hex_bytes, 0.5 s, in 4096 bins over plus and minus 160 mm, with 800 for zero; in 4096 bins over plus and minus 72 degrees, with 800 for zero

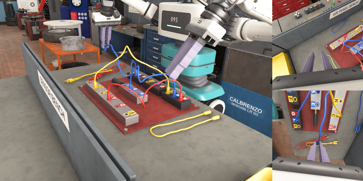R -158 249 1133, -14 95 28, -89 1 -46, 13. L 105 209 602, -56 83 -8, -13 0 99, 30. Base. Camera 1342, 0 41 91, 100 -1 0

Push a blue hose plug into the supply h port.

D8D94D55677B97B4E8FFF800800800800800800C4F800800800
